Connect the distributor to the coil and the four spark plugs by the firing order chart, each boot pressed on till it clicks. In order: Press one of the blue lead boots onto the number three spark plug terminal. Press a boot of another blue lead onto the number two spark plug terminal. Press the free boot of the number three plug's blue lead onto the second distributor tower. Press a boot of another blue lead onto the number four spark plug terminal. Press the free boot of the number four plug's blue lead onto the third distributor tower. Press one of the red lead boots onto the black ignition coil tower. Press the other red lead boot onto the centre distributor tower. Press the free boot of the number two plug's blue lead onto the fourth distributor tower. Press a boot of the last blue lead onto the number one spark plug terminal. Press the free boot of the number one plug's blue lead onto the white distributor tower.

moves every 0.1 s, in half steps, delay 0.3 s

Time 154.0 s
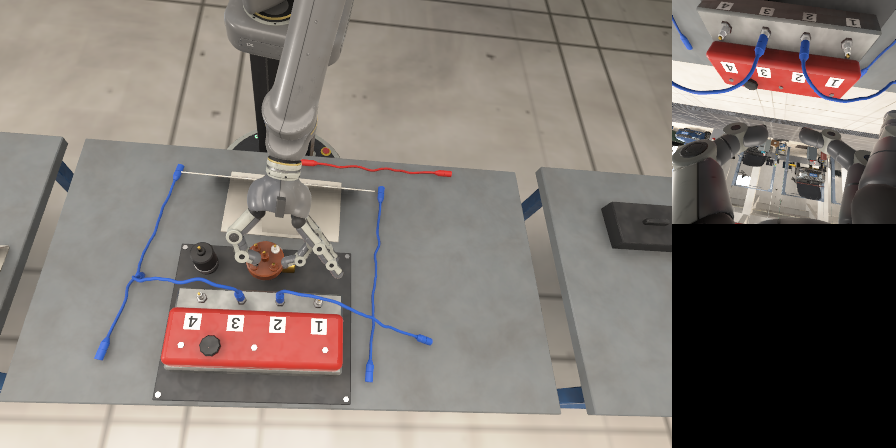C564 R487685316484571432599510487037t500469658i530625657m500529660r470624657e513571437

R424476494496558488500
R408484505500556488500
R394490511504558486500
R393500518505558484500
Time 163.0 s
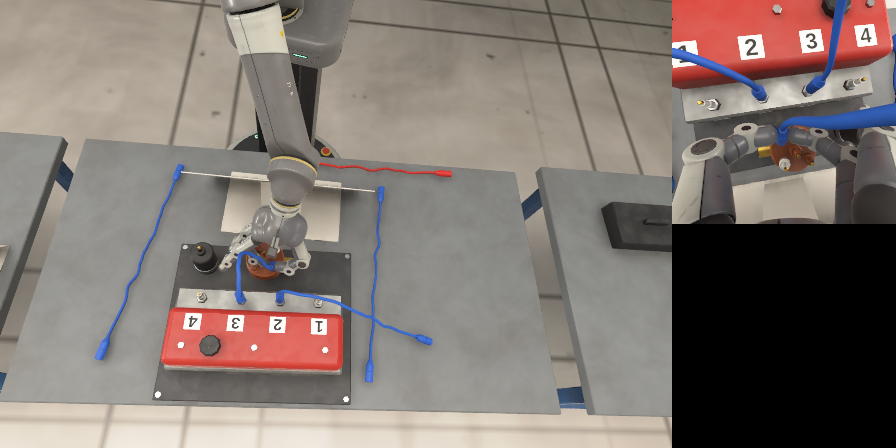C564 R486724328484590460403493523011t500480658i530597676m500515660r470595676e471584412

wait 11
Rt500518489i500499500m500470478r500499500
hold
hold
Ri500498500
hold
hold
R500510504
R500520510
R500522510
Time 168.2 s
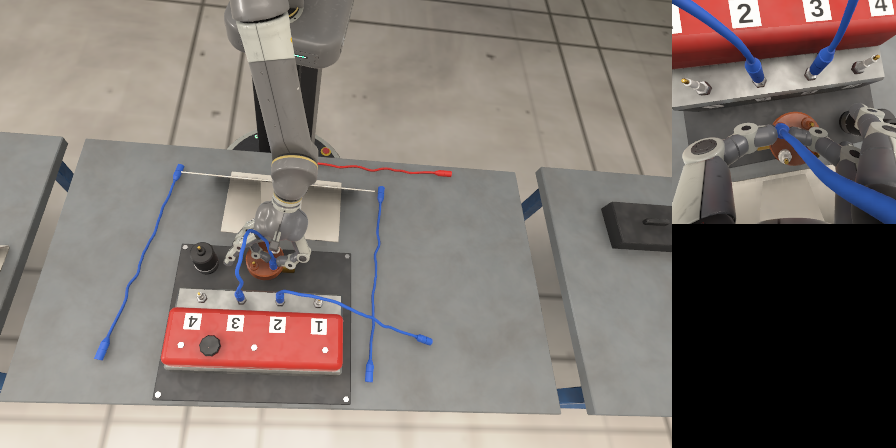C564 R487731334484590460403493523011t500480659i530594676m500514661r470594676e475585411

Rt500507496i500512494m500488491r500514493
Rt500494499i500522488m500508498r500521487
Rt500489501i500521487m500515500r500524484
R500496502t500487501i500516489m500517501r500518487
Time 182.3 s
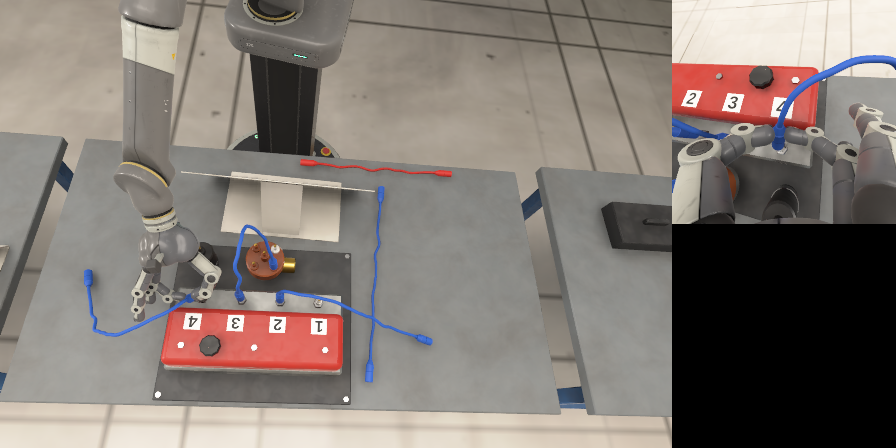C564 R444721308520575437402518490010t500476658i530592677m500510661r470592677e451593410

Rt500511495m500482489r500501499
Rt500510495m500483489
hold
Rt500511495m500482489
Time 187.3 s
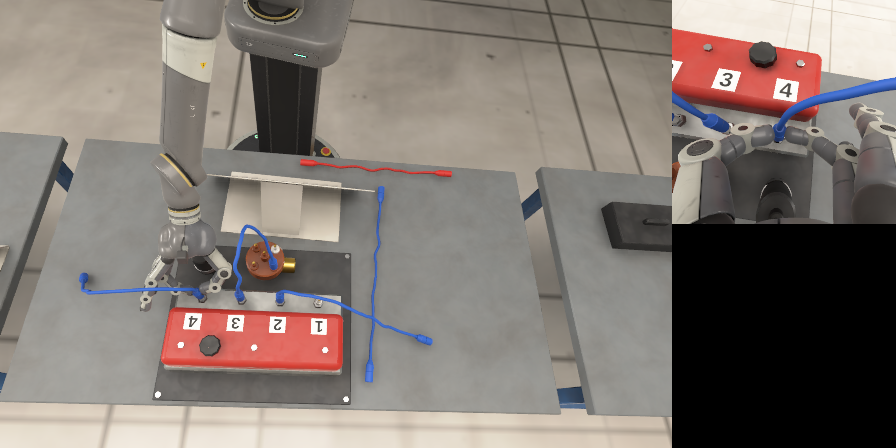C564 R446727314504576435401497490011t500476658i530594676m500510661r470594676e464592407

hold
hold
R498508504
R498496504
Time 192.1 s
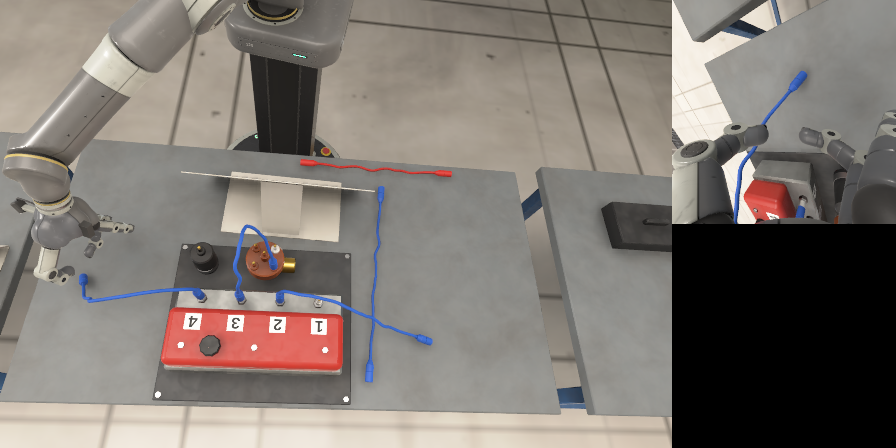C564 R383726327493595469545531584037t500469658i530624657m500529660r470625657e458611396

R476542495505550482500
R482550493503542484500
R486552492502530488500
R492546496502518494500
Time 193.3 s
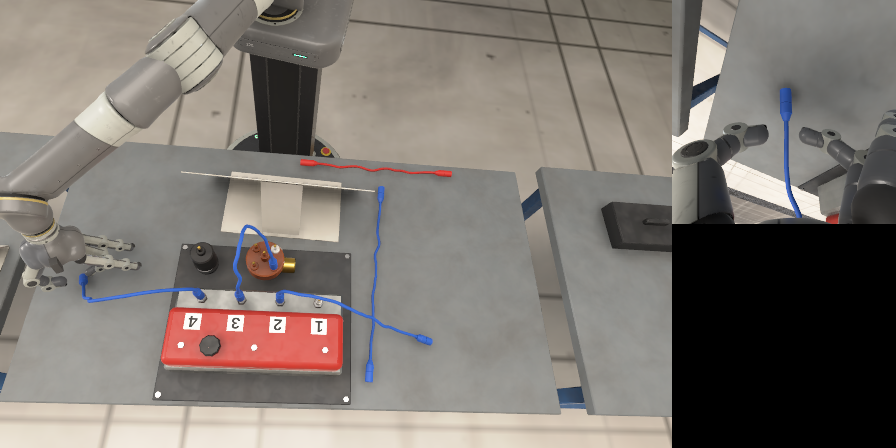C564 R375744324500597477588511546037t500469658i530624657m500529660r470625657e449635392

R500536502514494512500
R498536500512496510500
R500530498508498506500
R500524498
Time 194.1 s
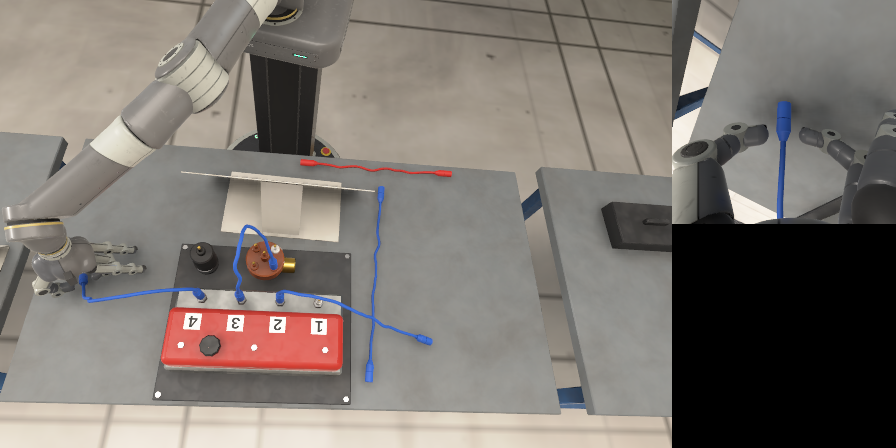C564 R375754325493599488585512551037t500469658i530624657m500529660r470625657e450646390

Rt500504500m500496500
Rt500505500m500495500
Rm500495500
Rt500504500m500495500
Rm500495500
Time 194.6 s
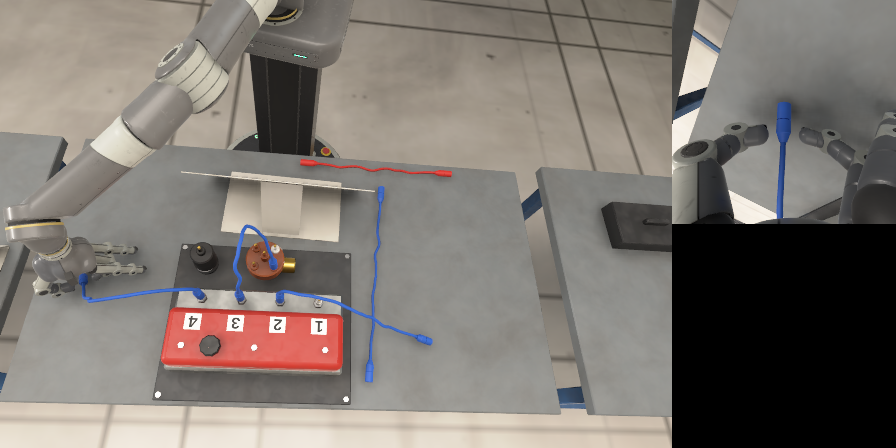C564 R375754325493599488585512551034t500470658i530624657m500527660r470625657e450646390

Rt500503500m500495500
Rt500503500m500495500
Rt500504500m500495500
Rt500504500m500495500
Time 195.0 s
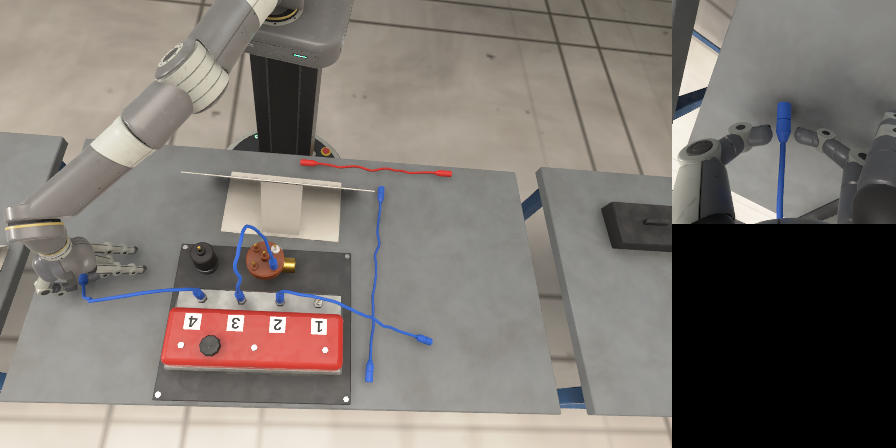C564 R375754325493599488585512551024t500474658i530624657m500521660r470625657e450646390

Rt500504500m500495500
Rt500500499m500499499
Rt500506496i500498501m500489494r500498502
Rt500513492i500495504m500479486r500495505
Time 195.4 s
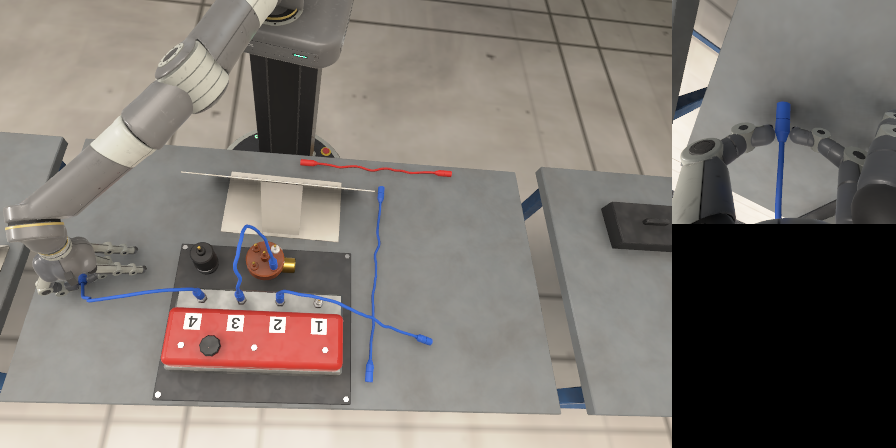C564 R375754325493599488585512551016t500478659i530624657m500516660r470625657e450646390

Rt500518489i500492506m500472481r500491508
Ri500492506m500474483r500491507
Rt500519490i500492506m500473483r500492506
Ri500492505r500492506
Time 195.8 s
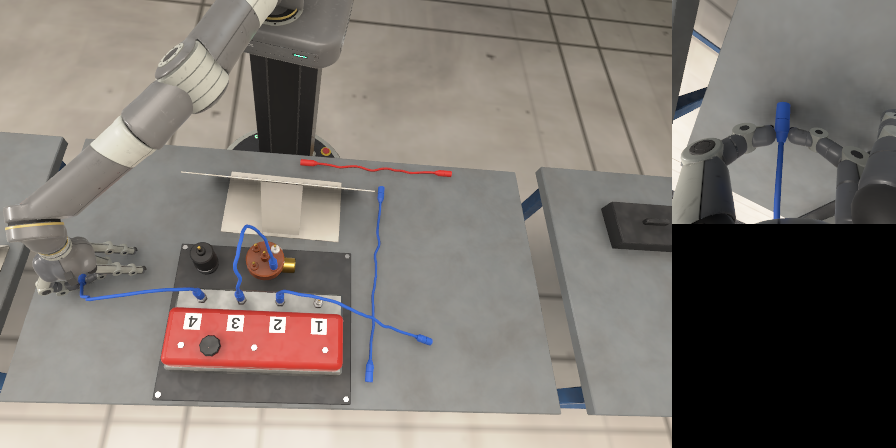C564 R375754325493599488585512551012t500479657i530621660m500514659r470621660e450646390

Ri500492505m500472482r500492505
Rt500518489i500492505r500492505
R500494500i500492505m500472481r500495503
R500472500i500492505r500494503
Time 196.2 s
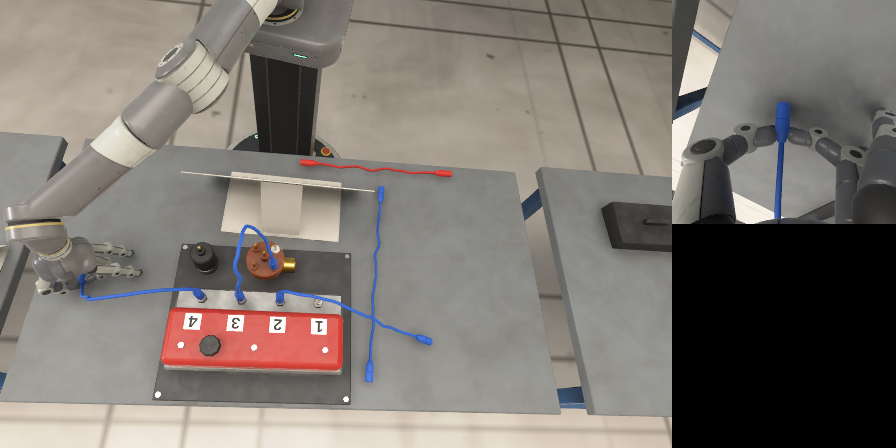C564 R375754325493599488585512551011t500480658i530611667m500514659r470612668e450646390

R504444502500498500500i500492504r500494503
R510420508500496498500i500491504
R516408513502494494500r500495502
R531402523504488488500r500495502
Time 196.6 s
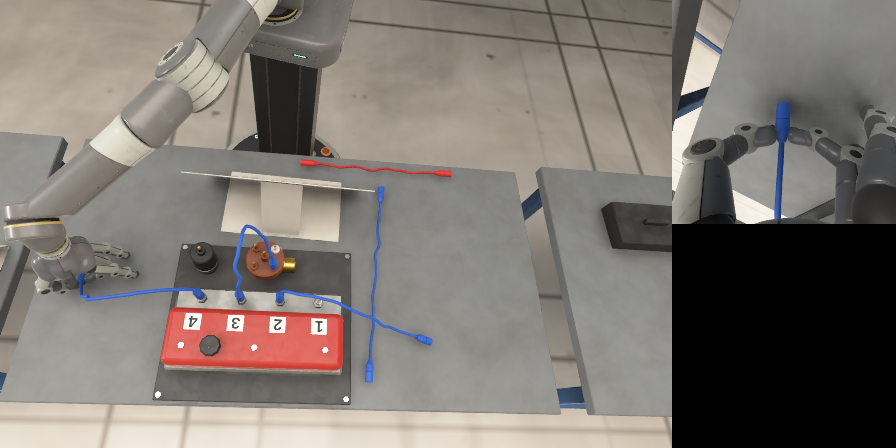C564 R375750325493599488585512551011t500480658i530602673m500514659r470603672e452642390

R549404530505482482500
R573420534507478474500r500497501
R591442533507476466500
R603472523505476458500
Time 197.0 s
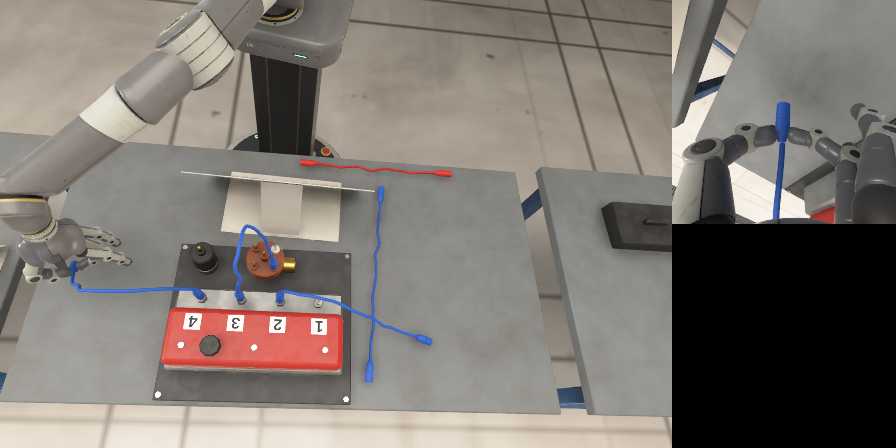C564 R380730329500599488581507558011t500480658i530595676m500514659r470597675e456624392

R608492510498476454500
R610506492488474454500
R609508482479472457500
R612494488473474463500
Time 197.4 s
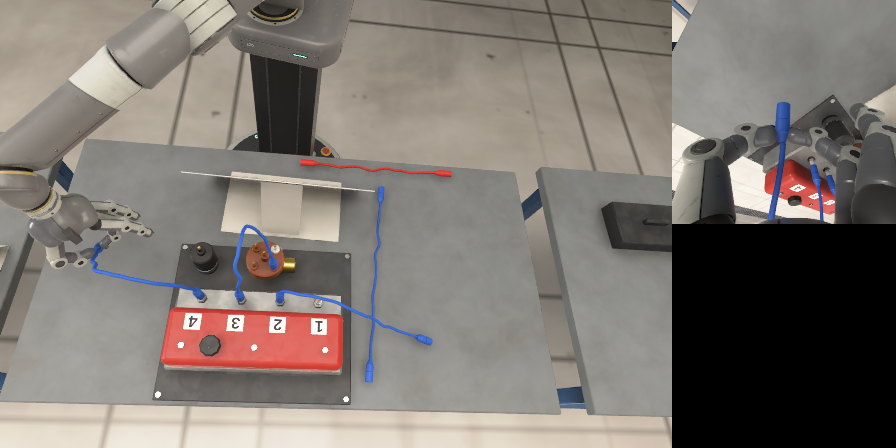C564 R402720334527596492569486571011t500480658i530595676m500514659r470595676e455615396

R612476498473480469500
R612462510477486475500
R613460516481488479500
R615472518485490482500
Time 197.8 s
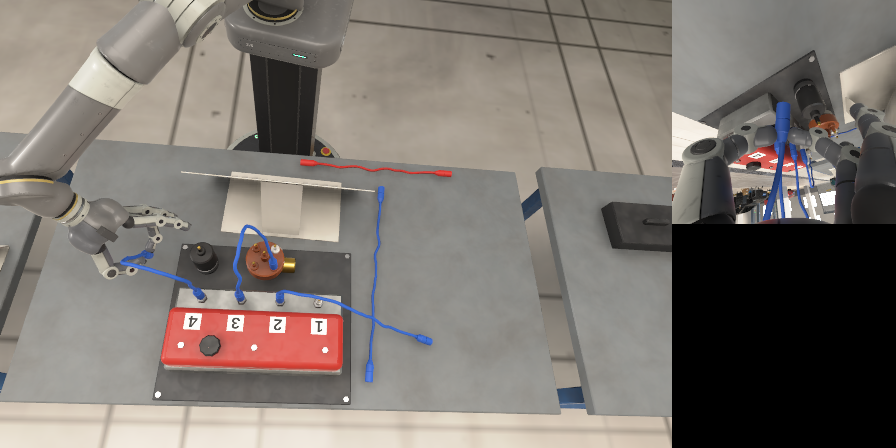C564 R426719332554583485549483585011t500480658i530595676m500514659r470595676e453610399

R615488516487494484500e540466511
R612512506492496488500
R602532499494496492500
R578538495498496494500
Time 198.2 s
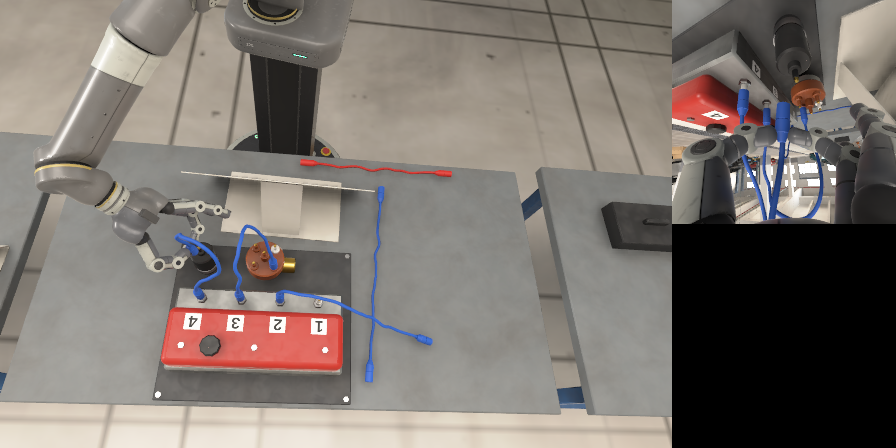C564 R452712335567572479540489591011t500480658i530595676m500514659r470595676e461598403

R552536494
R534530493500500498500
R526526495
R516514497498500500500
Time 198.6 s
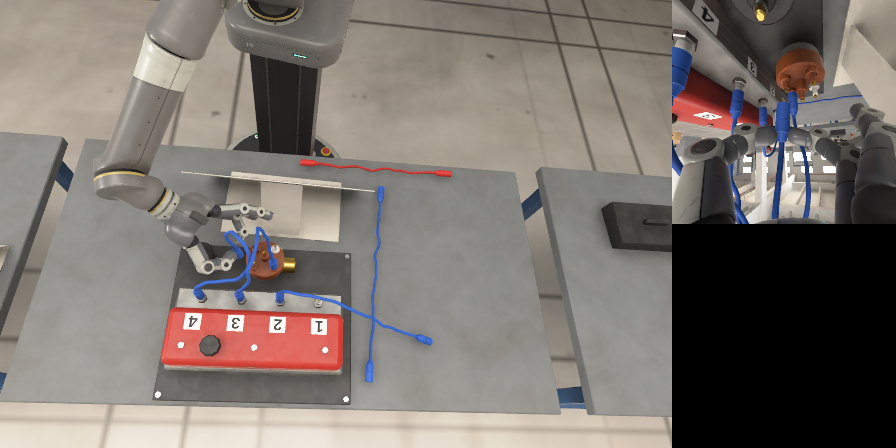C564 R471718334571567478537490592011t500480658i530595676m500514659r470595676e467600400

hold
hold
R498500500
hold
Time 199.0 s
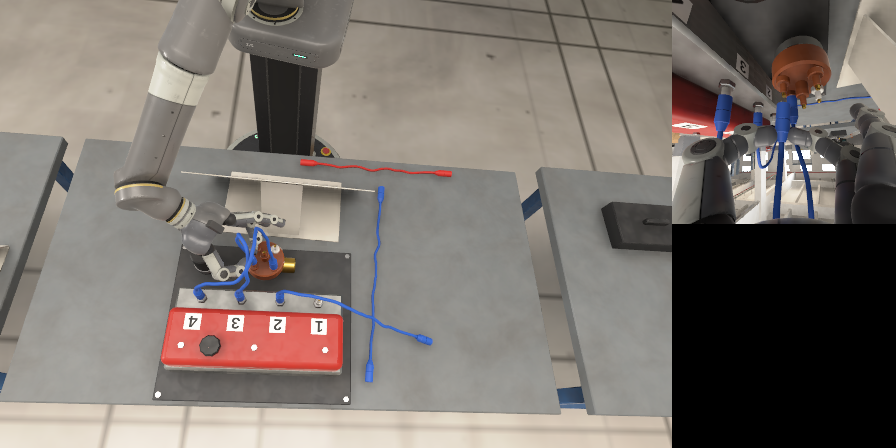C564 R476723334571566478537491592011t500480658i530595676m500514659r470595676e469602399

hold
hold
R502510498
R502520498
R502522500
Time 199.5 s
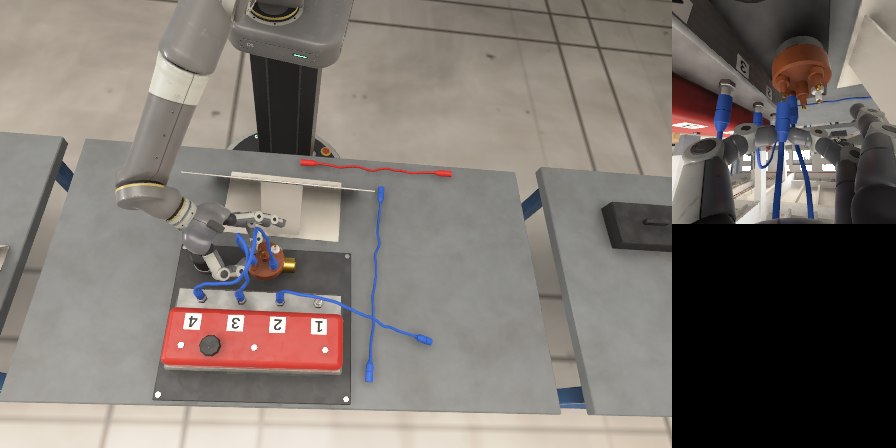C564 R476722334571566478537491592011t500480658i530595676m500514659r470595676e468602399

R500516502
R502512506
R504510506
R504510504
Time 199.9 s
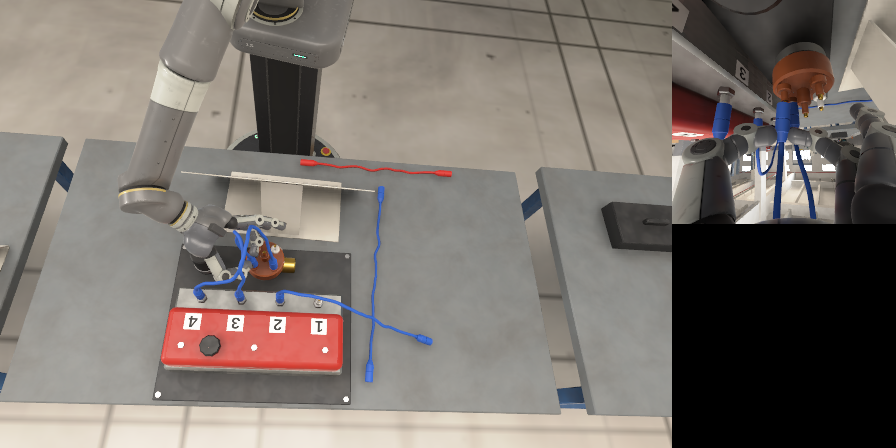C564 R476727333571566478537491592011t500480658i530595676m500514659r470595676e468605398

R504514504
R504516502
R504518502
R502520502
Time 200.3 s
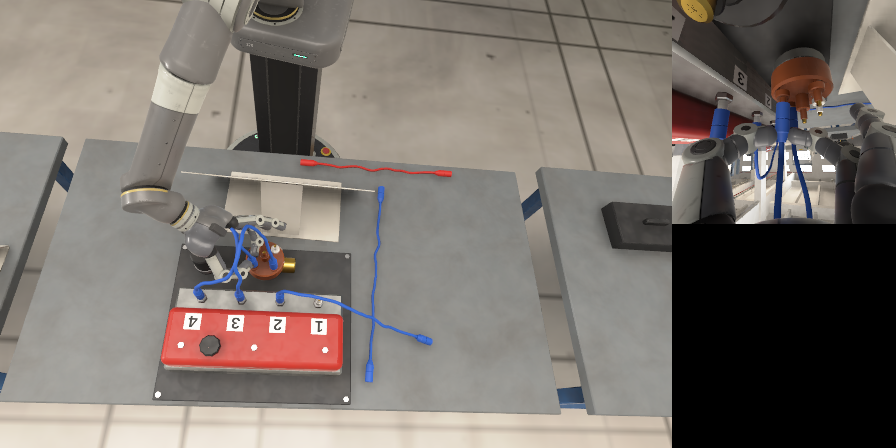C564 R476729334571567477538491592011t500480657i530595676m500514659r470595676e468606397

R502522502
R502524502
R502526502
hold
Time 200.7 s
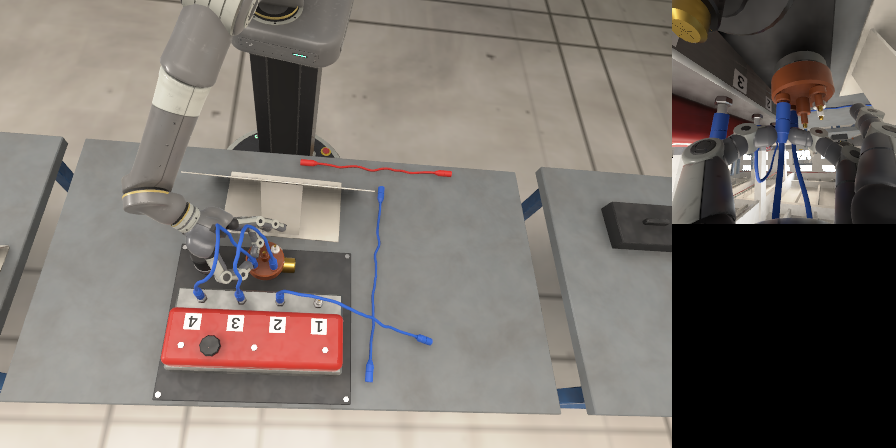C564 R476730334571566477538492592011t500480657i530595676m500515659r470595676e468607397

hold
hold
R502508502
R502498502
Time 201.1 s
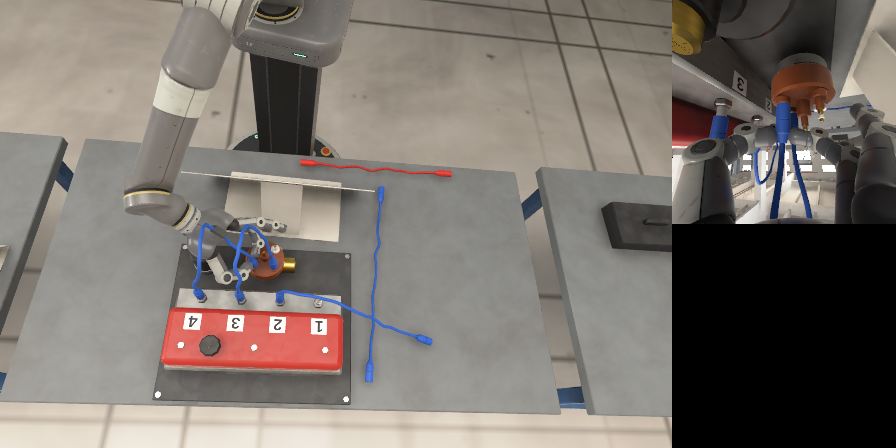C564 R477731334571566477538492592011t500480657i530595676m500515659r470595676e468608396

R502496502
R502496502
hold
hold
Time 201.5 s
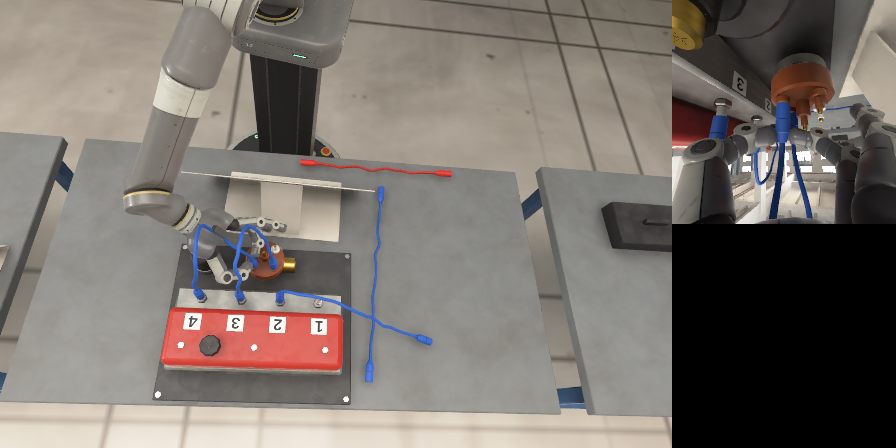C564 R477730334571567477538491592011t500480657i530595676m500514659r470595676e468607397

Rt500509495m500484492
R502498500t500499500m500499500
R500498500t500498500m500501500
Rt500497500m500502500
R498500500t500497499m500503499
R496498502t500493500i500509496m500509500r500509496
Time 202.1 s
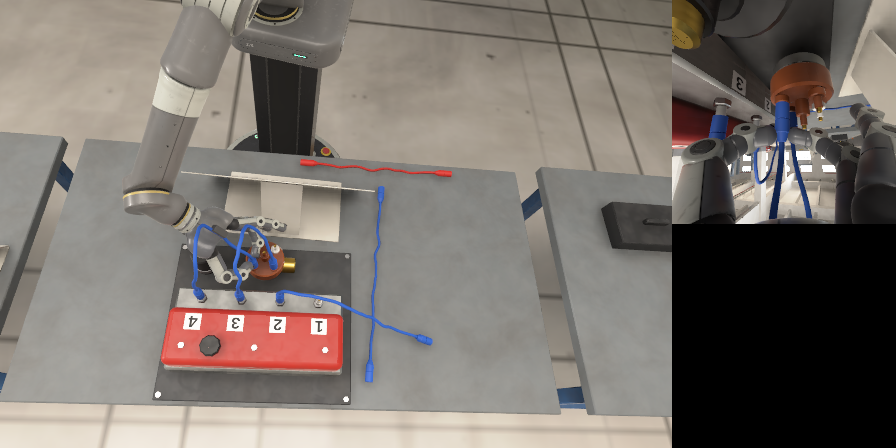C564 R477730334571567478537491592014t500478658i530595676m500515660r470595676e468607397

R490496502t500490501i500516492m500514500r500519490
R488494500t500493500i500521488m500511500r500520489
R492496500t500496500i500519488m500506500r500518488
Rt500499500i500514489m500501500r500513490
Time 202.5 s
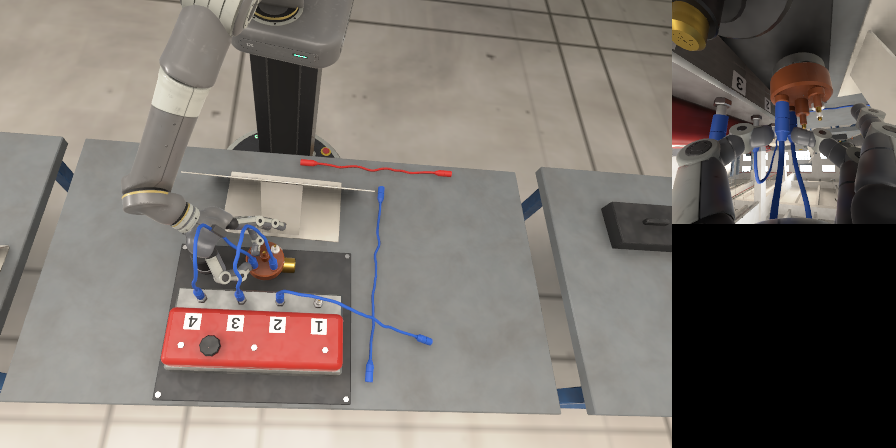C564 R476730335571567478537491592027t500473657i530602673m500523660r470603673e467607397

Ri500509493
Ri500504496r500506495
R496498500i500505496
R474488503
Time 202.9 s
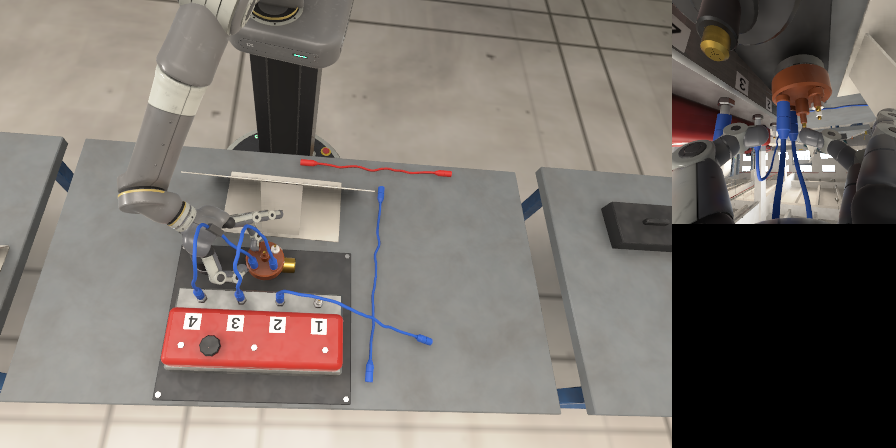C564 R475729335571567478537491592037t500469657i530620661m500529660r470622660e467607397

R450474506
R426464510
R412458511
R402452507
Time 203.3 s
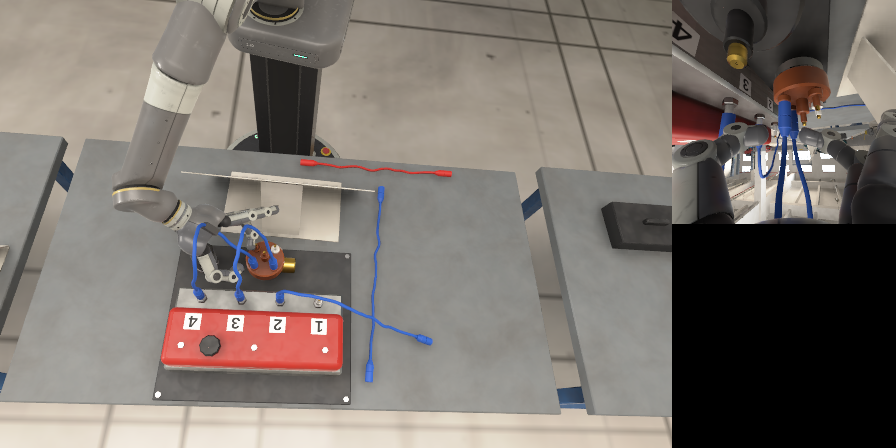C564 R469726335571567478538491592037t500469658i530624657m500529660r470625657e464605398

R398448497496498504500
R399452471488494512500
R404460447483490521500
R410466429479490529500
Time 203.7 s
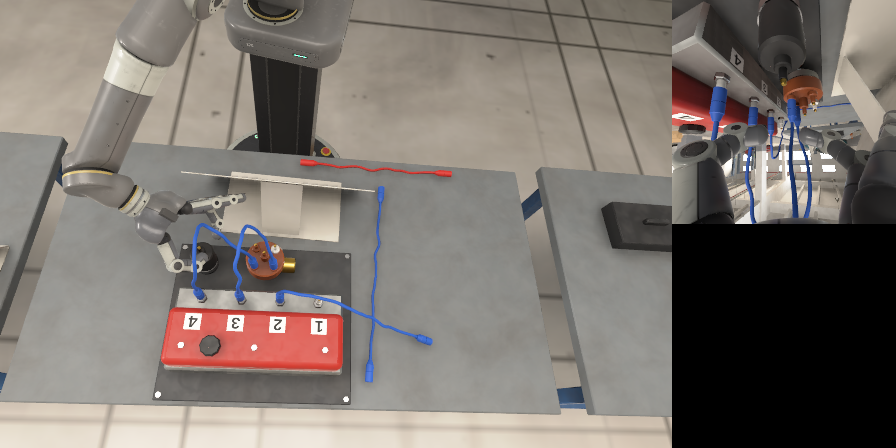C564 R448716336570567477537493592037t500469658i530625657m500529660r470625657e454603402

R413470423477490535500
R418466425477488539500
R426460428477488545500
R451448460486494548500
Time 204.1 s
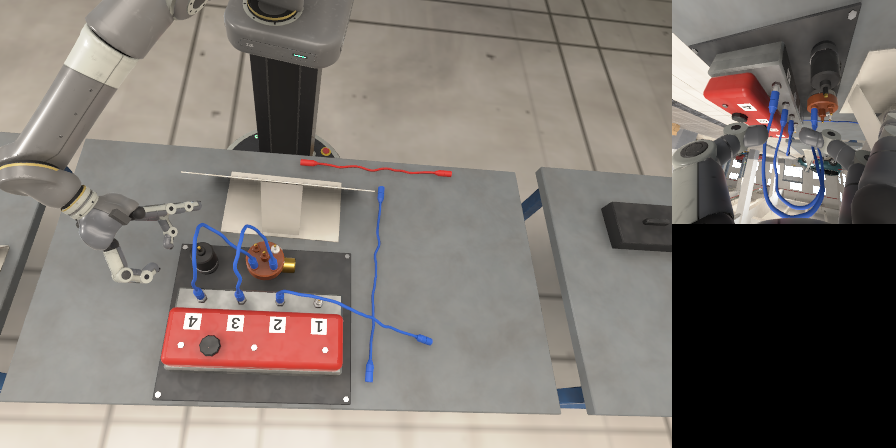C564 R427708323558577472529513595037t500469658i530625657m500529660r470625657e449606402

R482436497494498550500
R517430539505504542500
R544436571515508530500
R559446586521510519500
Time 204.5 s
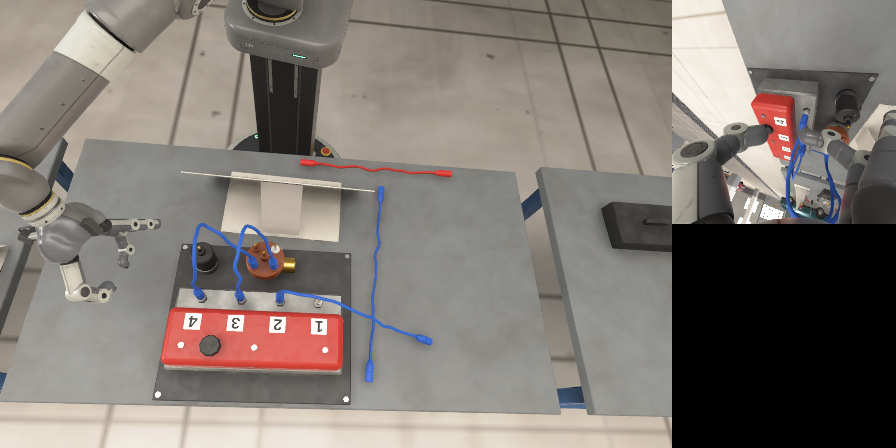C564 R415697314531589467514530594037t500469658i530625657m500529660r470625657e457600403

R567454594523508515500
R573462596524508511500
R575466594524508507500
R577472594524506503500
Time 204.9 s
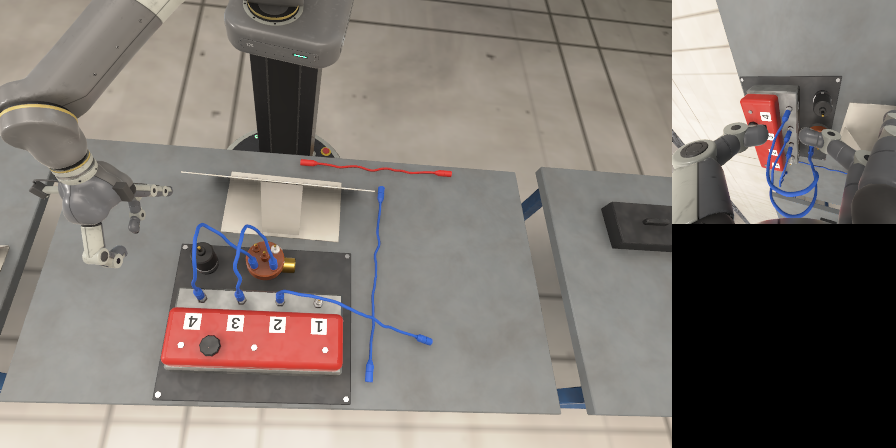C564 R426685331514596477516521596037t500469658i530625657m500529660r470625657e478581415

R579476593526504501500
R583482593526502501500
R587488591524500499500
R589498589522498497500
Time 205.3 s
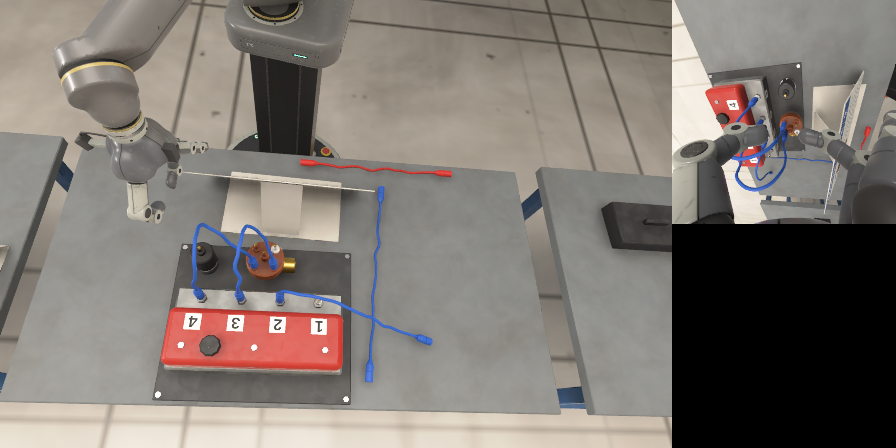C564 R442678352509599492520506598037t500469658i530625657m500529660r470625657e491570429

R591504585520496493500
R595512581520494491500
R597520577518492491500
R602530571514490490500
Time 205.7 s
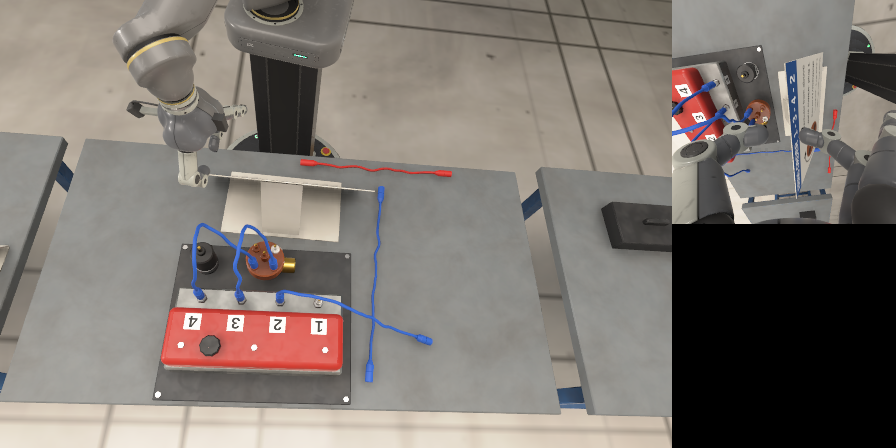C564 R461677371511599506519492598037t500469658i530625657m500529660r470625657e496563444

R604534565510490488500
R604538559508490488500
R604544553506490488500
R604546547504492488500
